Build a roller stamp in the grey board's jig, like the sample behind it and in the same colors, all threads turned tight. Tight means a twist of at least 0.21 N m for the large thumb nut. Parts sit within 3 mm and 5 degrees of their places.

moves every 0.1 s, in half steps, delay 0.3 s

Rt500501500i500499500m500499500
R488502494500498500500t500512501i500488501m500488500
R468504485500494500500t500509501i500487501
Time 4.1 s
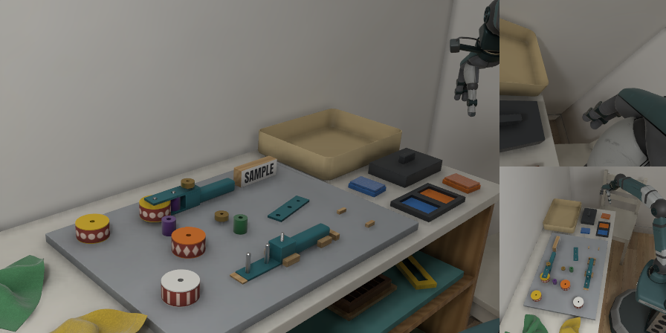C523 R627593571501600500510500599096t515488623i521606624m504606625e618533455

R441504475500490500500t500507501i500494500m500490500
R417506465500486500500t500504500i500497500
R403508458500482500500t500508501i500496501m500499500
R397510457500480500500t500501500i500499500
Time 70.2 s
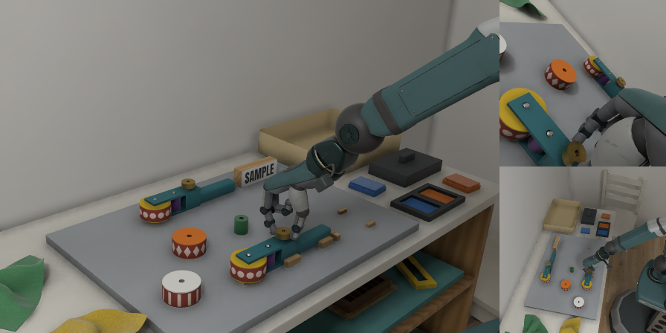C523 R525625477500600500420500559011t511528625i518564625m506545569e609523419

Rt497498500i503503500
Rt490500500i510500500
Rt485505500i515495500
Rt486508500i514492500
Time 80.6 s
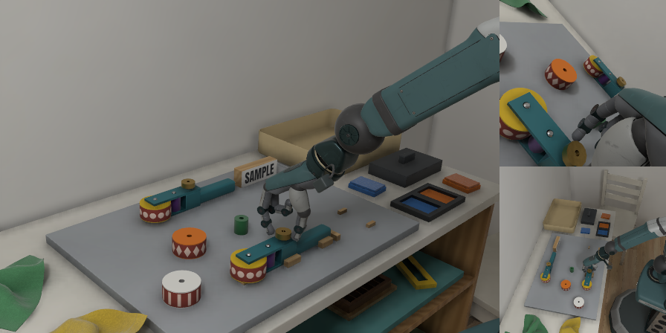C523 R525625477500600500420500559015t506526624i525567625m506545569e609523419

Rt511508500i494491498
hold
Rt510508499i494492497
Rt511508498i494493496
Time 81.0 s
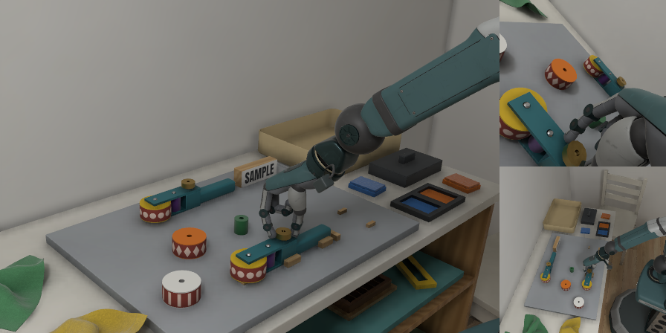C523 R525625477500600500420500559002t500534624i530559625m506545569e609523419

Rt512508497i493493496
Rt513509497i493492496
Rt513510497i493491497
Rt513512497i495490497
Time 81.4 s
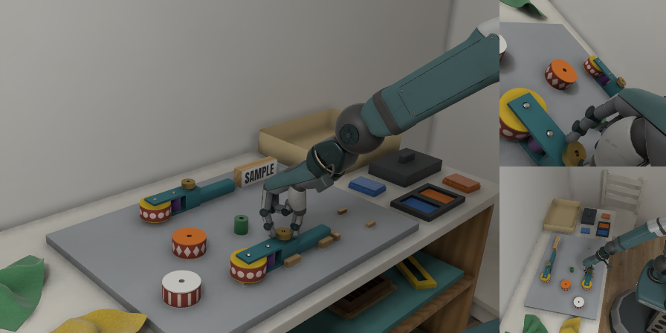C523 R525625477500600500420500559005t503532625i526560625m506545569e609523419

Rt511513496i497489497
Rt506501499i497500499
Rt504499499i499502499
Rt502497500i499504500
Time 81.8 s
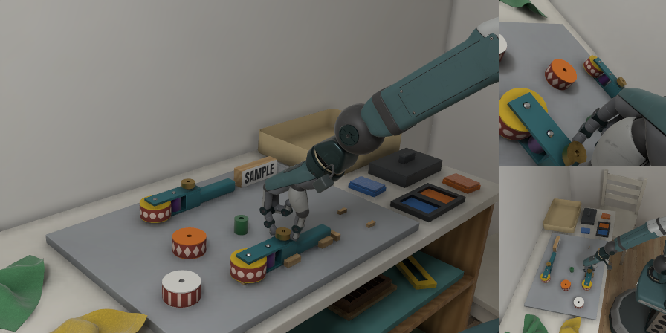C523 R525625477500600500420500559012t511528625i518565625m506545569e609523419

Rt499498500i501503500
Rt492499500i507501500
Rt486503500i513497500
Rt485507500i515493500
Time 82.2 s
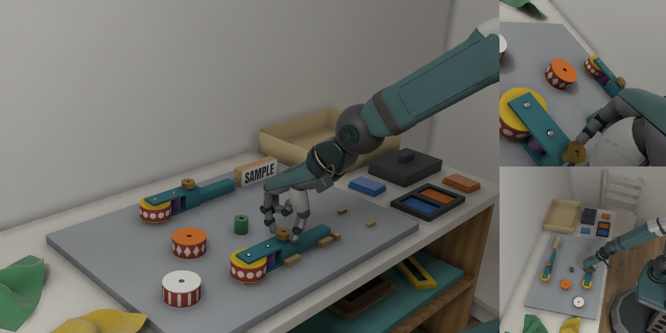C523 R525625477500600500420500559015t516526624i515567625m506545569e609523419

Rt490509500i510492500
Rt499510499i502491499
Rt507512499i495489498
Rt510512498i493488496
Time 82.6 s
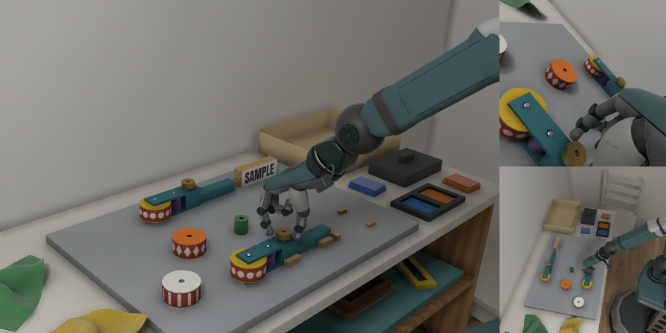C523 R525625477500600500420500559013t503527625i528566625m506545569e609523419

Rt510507500i494492498
Rt511506499
Rt511506499i494493497
Rt512507498i494493496
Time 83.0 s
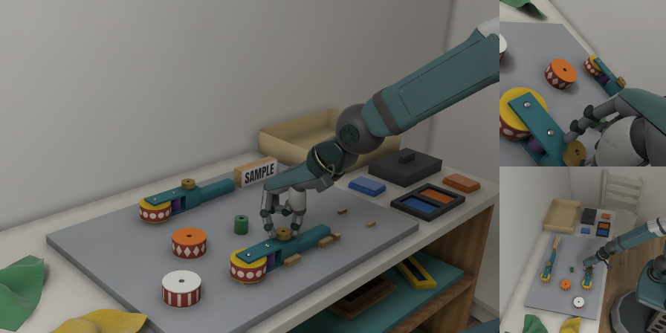C523 R525625477500600500420500559001t501536624i529558625m506545569e609523419

Rt512509497i493493496
Rt512510497i493492497
Rt512511497i494491497
Rt510512496i496490496
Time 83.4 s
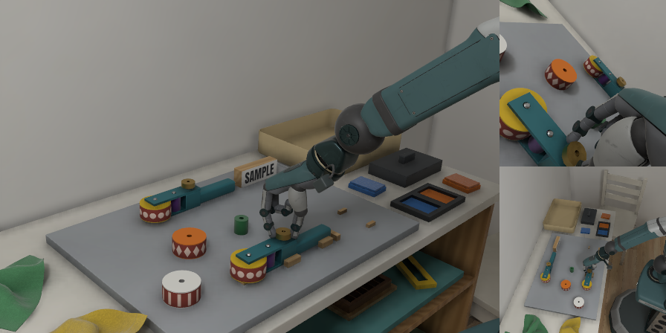C523 R524625477500600500420500559006t505531625i526560625m506545569e609523419

Rt508513496i498489497
Rt503499499i498502500
Rt502496500i499505500
R500500500t501496500
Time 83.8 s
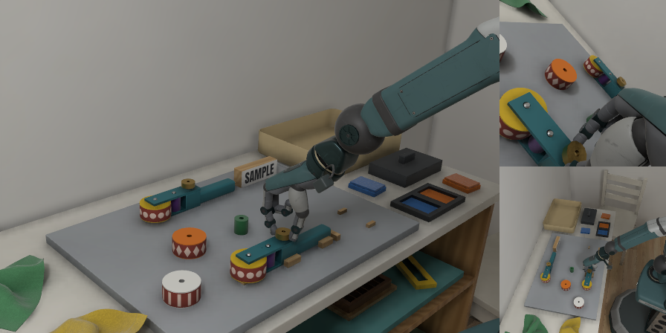C523 R525625477500600500420500559011t513529625i517564625m506545569e609523419

Rt495498500i504503500
Rt488501500i511499500
Rt484506500i515494500
Rt487508500i513492500
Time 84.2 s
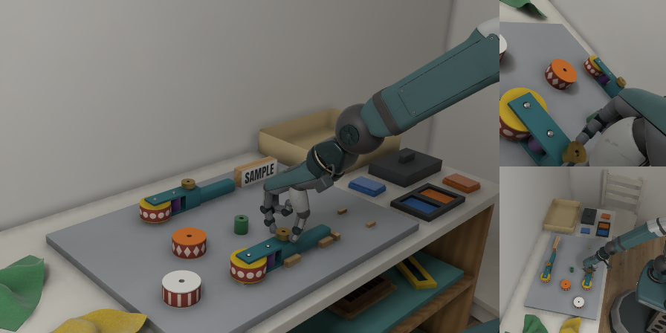C523 R525625477500600500420500559016t516525624i515568625m506545569e609523419

Rt495509499i505492499
Rt504511499i497490498
Rt509512499i493488497
Rt510507500i494492498
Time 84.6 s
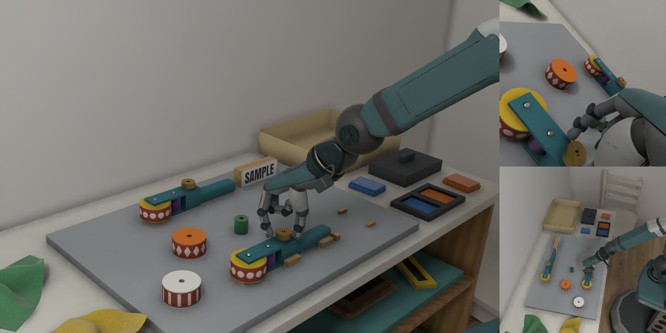C523 R525625477500600500420500559010t500529625i530564625m506545569e609523420

Rt510507499
Rt511507499i495493497
Rt511507498i494493496
Rt512508497i494493496
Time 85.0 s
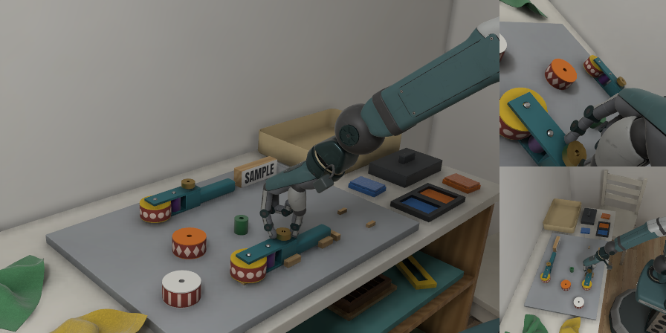C523 R525625477500600500420500559002t501535625i529558625m506545569e609523419

Rt513509497i494492496
Rt513510497i494491497
Rt512511497i494490497
hold
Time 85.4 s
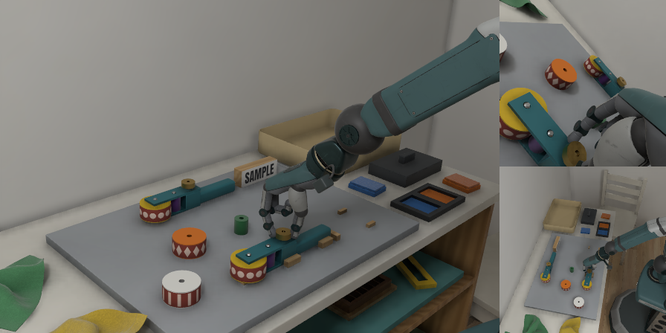C523 R525625477500600500420500559007t505531624i524561625m506545569e609523420

Rt505500500i497501500
Rt504498500i499503500
Rt502497500i499505500
Rt498497499i502503499
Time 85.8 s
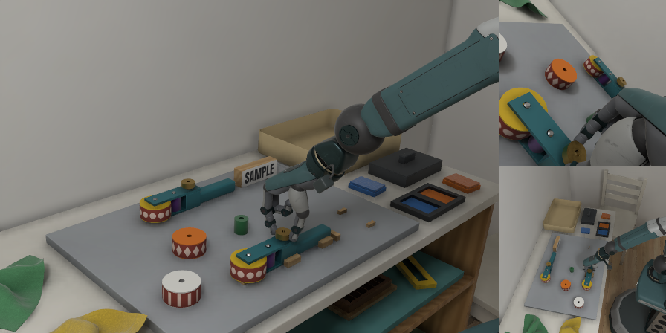C523 R525625477500600500420500559011t513528625i516564625m506545569e609523420

Rt491500499i509501499
Rt485504500i514496500
Rt485508500i514493500
Rt491509500i507492500
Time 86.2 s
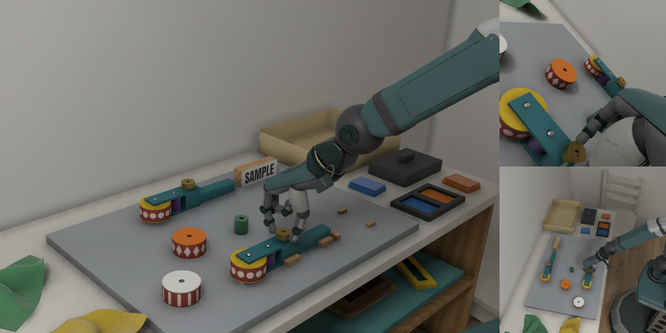C523 R525625477500600500420500559016t516525625i515569625m506545569e609523420

Rt501510499i500491499
Rt508511499i495489498
Rt510511499i494489497
Rt510507500i494492498
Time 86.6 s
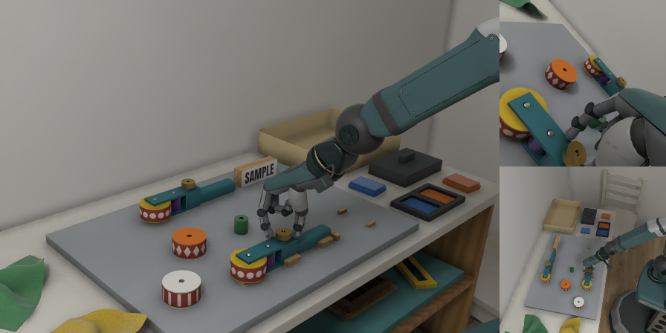C523 R525625477500600500420500559007t499531624i531562625m506545569e609523420

Rt510507499
Rt511507499i494493497
Rt512508498i494493496
Rt513509497i493492496
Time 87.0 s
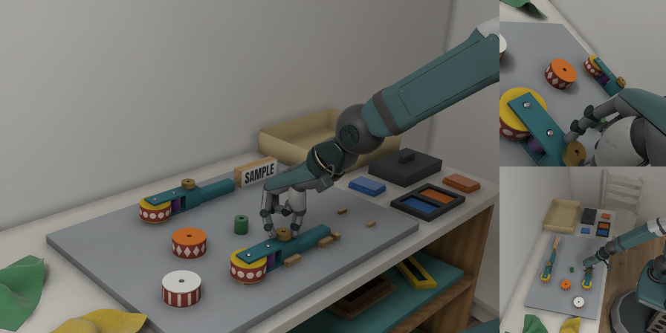C523 R525625477500600500420500560002t502534625i529559625m506545569e609523419

Rt513510496i493492496
Rt513511496i494490496
Rt511512496
Rt509513497i498489497
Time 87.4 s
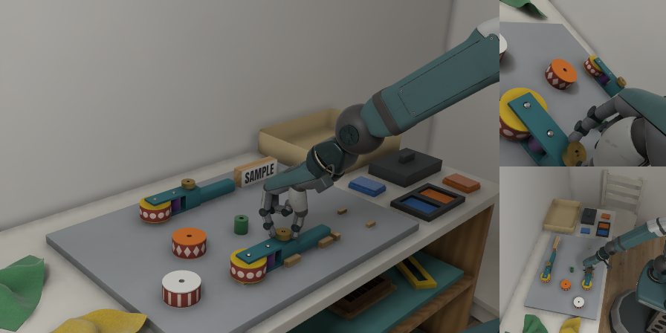C523 R525625477500600500420500559008t505531625i523562625m506545569e609523420

Rt504499500i498502500
Rt503497500i499505500
Rt500497500
Rt494498500i506502500
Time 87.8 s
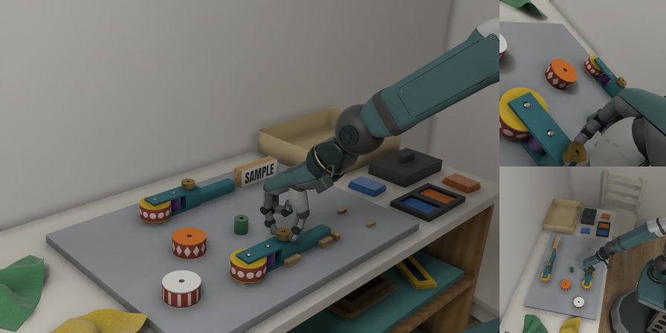C523 R524625477500600500420500559012t514528624i516565625m506545569e609523420

Rt486502500i512498500
Rt483506500i515493500
Rt488509500i511492500
Rt497510499i503491499
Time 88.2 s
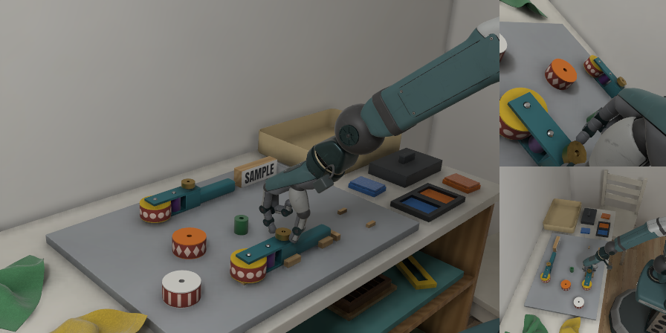C523 R525625477500600500420500559017t515525625i517569625m506545569e609523420

Rt506511499i496490498
Rt510512498i493488497
Rt511508500i494491498
R500500500t511507499i495492497
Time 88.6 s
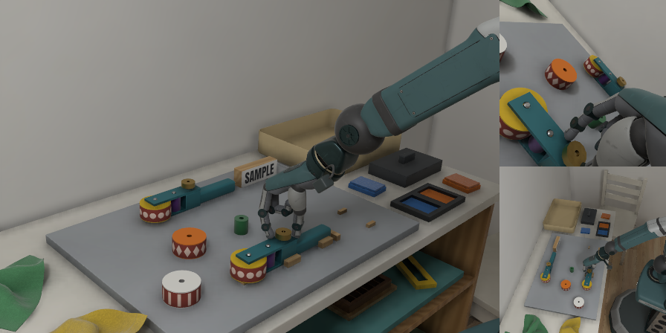C523 R525625477500600500420500559005t499533625i531561625m506545569e609523420

Ri495492497
Rt512508498i494493496
Rt513508497i493492496
Rt513509497i493492496
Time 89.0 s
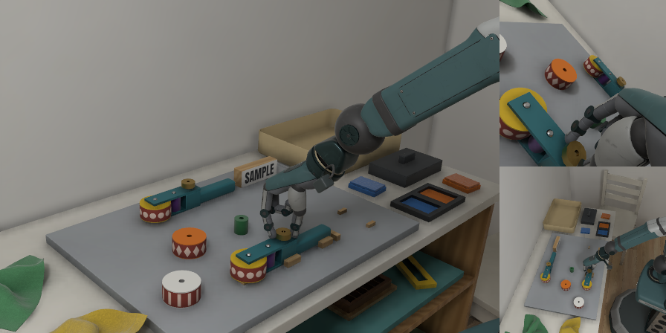C523 R525625477500600500420500560003t502533625i528559625m506545569e609523419

Rt513511497i493491497
Rt512512497
Rt510513496
Rt505500499i498501499
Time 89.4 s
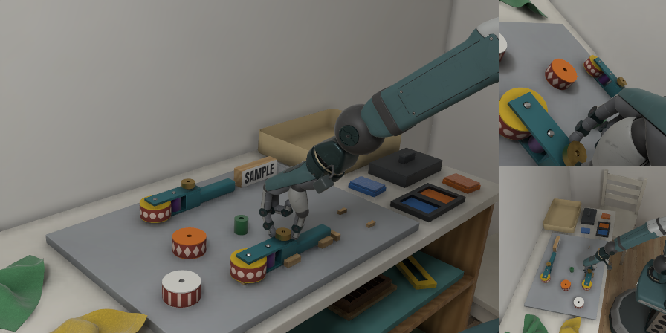C523 R524625477500600500420500559009t507529624i522563625m506545569e609523420

Rt503497499i498503499
Rt501496500i498504500
Rt496498500i503503500
Rt489501500i510500500
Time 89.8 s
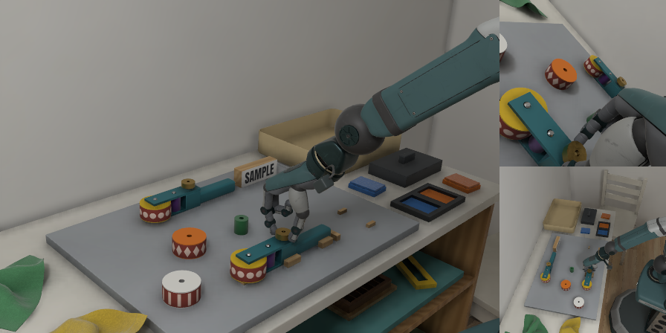C523 R525625477500600500420500559012t516528624i516565625m506545569e609523420

Rt484505500i514495500
Rt485508500i513492500
Rt493509500i506492500
Rt503510499i499490498
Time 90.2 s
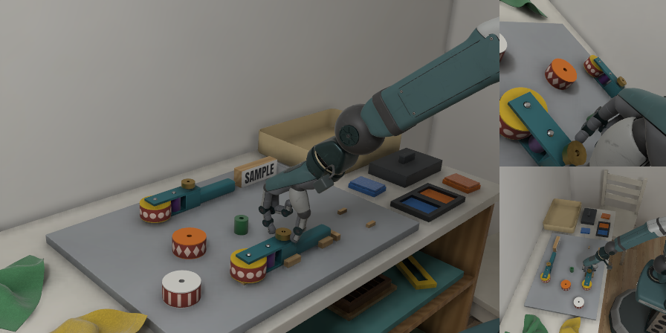C523 R525625477500600500420500559017t512525624i519569625m506545569e609523420

Rt509512499i494488497
Rt511508499i494491497
hold
Rt510507499i494492497
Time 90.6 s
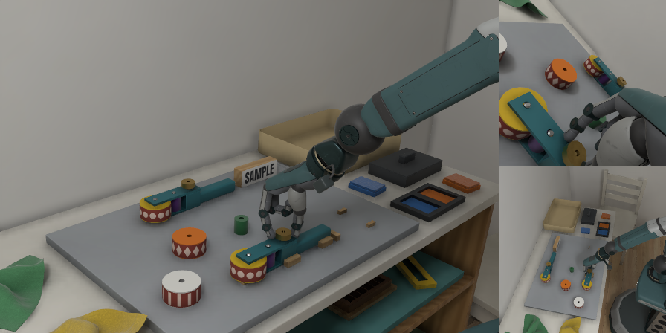C523 R525625477500600500420500559003t499534624i531559625m506545569e609523420

Rt511507499i494493497
Rt512508498i493493497
Rt513509497i493492496
Rt513510497i493491496
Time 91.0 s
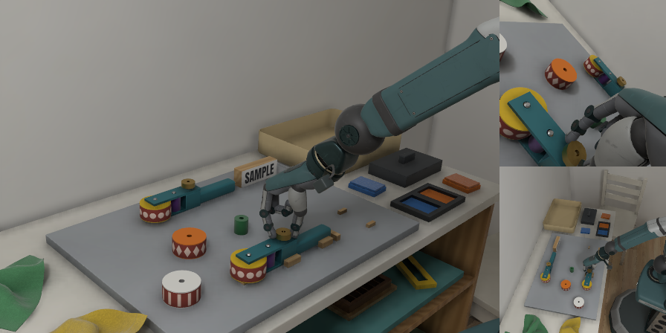C523 R525625477500600500420500559003t502534624i528559625m506545569e609523420

Rt513511496i495490496
hold
Rt506501500i497500500
R500500500t504499500i498502500
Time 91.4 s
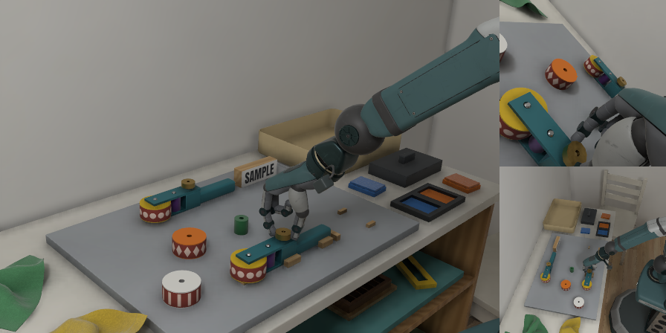C523 R525625477500600500420500559010t508529625i520564625m506545569e609523420

Rt503497500i499504500
Rt500498499i501503499
Rt493500500i507501500
Rt486504500i513497500
